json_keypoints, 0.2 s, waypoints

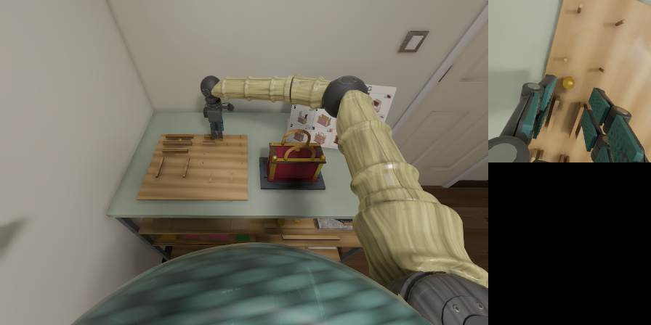R 861 -13 69, 0 -1 -100, -98 18 0, 44. Base. Head -10 51. Camera 125 -13 723, 62 -11 -78, -17 -99 0
{"arm": {"points": [861.1, -12.4, 188.5, 892.3, -18.9, 68.5, 829.0, -7.3, 68.6]}, "base": [0.0, 0.0, 0.000], "head": [-0.173, 0.889]}

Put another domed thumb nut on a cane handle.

{"arm": {"points": [864.2, -23.1, 163.5, 886.7, -28.0, 43.5, 841.0, -19.6, 43.6]}, "base": [0.4, 0.1, 0.000]}
